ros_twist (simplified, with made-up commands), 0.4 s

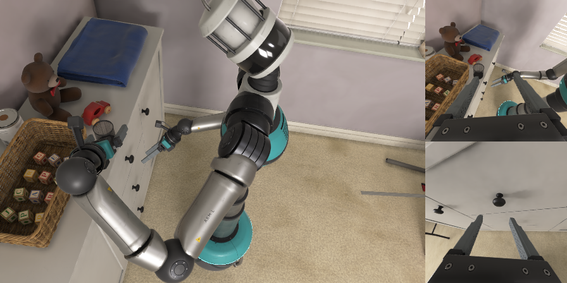R 388 -60 124, 63 40 -66, 12 -89 -43, 61. L 366 185 586, 22 -82 -52, -86 -41 29, 80. Camera 58 597 1199, 5 -61 -79, -97 -22 10

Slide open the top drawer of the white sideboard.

right_twist: {linear: {x: 0.078, y: 0.016, z: -0.032}, angular: {x: 0.00, y: 0.00, z: 0.00}}
right_gripper: {position: 0.055}
left_twist: {linear: {x: 0.000, y: 0.000, z: 0.000}, angular: {x: 0.00, y: 0.00, z: 0.00}}
left_gripper: {position: 0.080}
